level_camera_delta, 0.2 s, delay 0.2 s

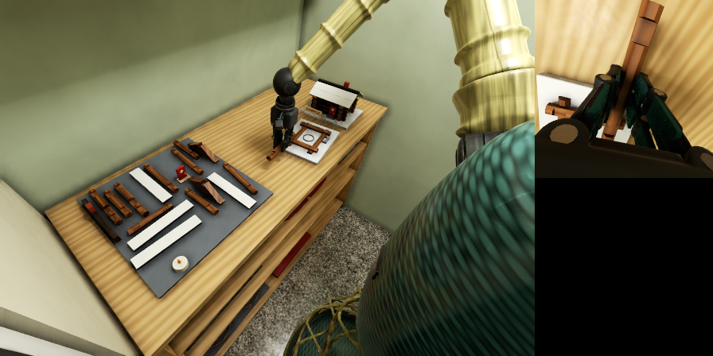R 68 564 714, 0 100 -1, -84 0 55, 19. Base. Camera 639, 2 73 69, 100 -3 0

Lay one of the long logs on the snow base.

R550498584500499499492 B500500500
